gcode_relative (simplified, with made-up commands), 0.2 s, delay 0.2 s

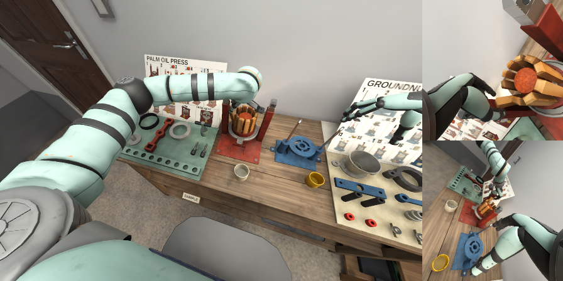R 466 -255 293, -1 0 -100, 50 87 0, 81, tips 13 -10 103, 18 89 104, 3 90 105. L 590 95 177, 2 31 -95, -100 0 -2, 19, tips 13 -17 105, 13 -61 106, 5 -37 62. Base. Head 18 46. Camera 151 23 569, 54 21 -82, 30 -95 -5

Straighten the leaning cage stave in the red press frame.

T2 G91 G1 X-0.4 Y0.4 Z-3.0 A0.0 B0.0 C0.0 S19.8
